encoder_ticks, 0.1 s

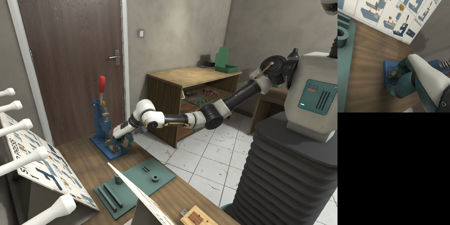R joints 37 26 67 5 -67 13, 588 -504 49, -6 -13 -99, 91 -41 0, 16, tips 14 22 124, 16 63 124, 6 43 74, -10 40 66, -21 39 60. Torso joints 292. Base. Camera 846 147 559, -56 -71 -42, -80 59 7
2469,2340,2809,2109,1285,2200,16,14,22,124,16,63,124,6,43,74,-10,40,66,-21,39,60,292,0,0,2048

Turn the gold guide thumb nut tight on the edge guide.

2521,2324,2731,2091,1316,2183,23,14,22,124,15,77,126,6,43,74,-10,40,66,-21,39,60,292,0,0,2048
